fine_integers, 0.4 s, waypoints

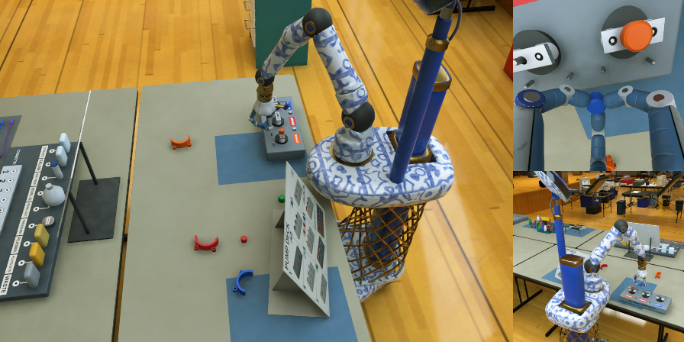R 351 -262 893, 1 1 -100, 67 74 1, 16, tips 0 -19 131, 13 7 131, -13 7 131. Base. Camera 534 1178 2166, -7 -68 -73, -99 12 -1
35140,-26209,89291,11217,29218,162,1628,0,-1923,13122,1291,702,13138,-1278,682,13121,0,0,0

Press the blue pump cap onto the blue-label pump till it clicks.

30569,-37723,90797,9188,29946,47,161,0,-1115,12613,142,-42,12277,-104,68,12249,21,59,0
